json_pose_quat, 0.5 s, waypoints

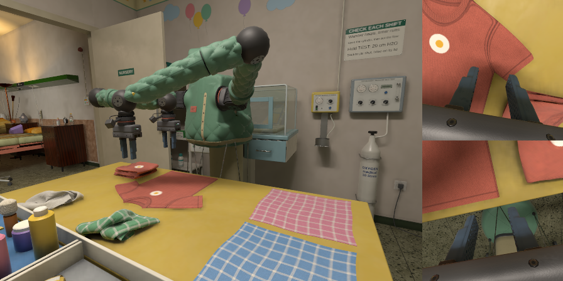R 510 137 960, 0 0 -100, 18 -98 0, 41. L 748 183 961, 0 0 -100, 18 -98 0, 38. Base. Camera 1159 957 1143, -75 -64 -16, -65 76 -2
{"right": {"position": [0.510, 0.137, 0.960], "rotation": [0.001, 0.996, 0.091, 0.000], "gripper": 0.041}, "left": {"position": [0.748, 0.183, 0.961], "rotation": [0.001, -0.996, -0.092, 0.002], "gripper": 0.038}, "base": [0.000, 0.000, 0.000]}

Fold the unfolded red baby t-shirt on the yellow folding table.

{"right": {"position": [0.507, 0.147, 0.878], "rotation": [-0.001, 0.996, 0.091, 0.003], "gripper": 0.036}, "left": {"position": [0.756, 0.132, 0.876], "rotation": [0.001, -0.996, -0.089, 0.002], "gripper": 0.035}}
